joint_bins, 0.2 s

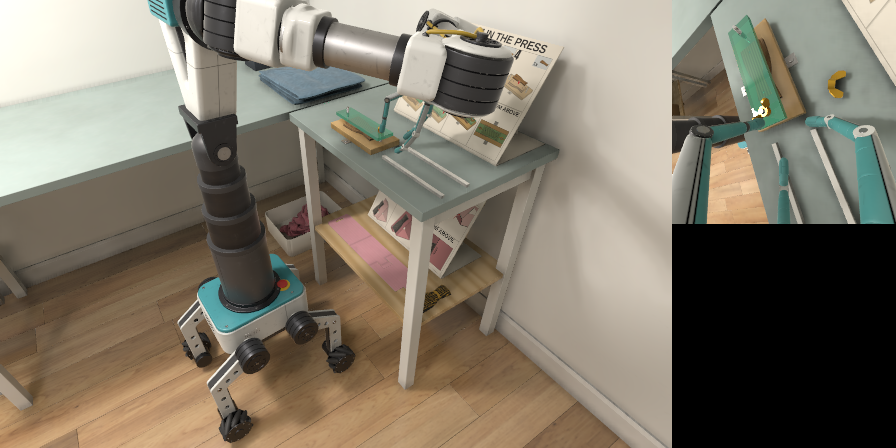R joints 77 61 -84 118 106 -75 111, 440 -162 844, -25 41 -88, 46 -74 -48, 73, tips 0 -40 199, 38 22 199, -39 22 199. Torso joints 327. Base. Camera -246 -922 1382, 41 65 -63, 82 -57 -5

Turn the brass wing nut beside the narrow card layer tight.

130 125 125 130 126 131 133 111 128 126 128 128 128 128 128 128 128 128 128 128 128
